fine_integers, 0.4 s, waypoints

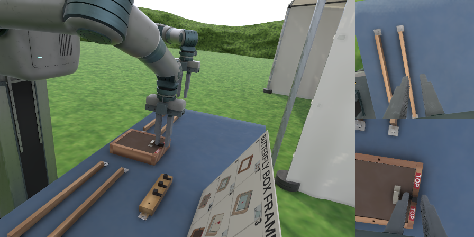R 527 52 55, 0 0 -100, 100 0 0, 25. L 487 383 149, 0 0 -100, 100 0 0, 23. Base. Camera 769 -613 434, -26 89 -37, 94 32 10
52715,5225,5539,-22223,-22201,36,2490,48701,38292,14880,-22254,-22170,67,2307,0,0,0

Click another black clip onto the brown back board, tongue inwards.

54710,-960,8986,-22223,-22203,25,2490,48701,38293,14874,-22248,-22165,49,2307,13,1,3
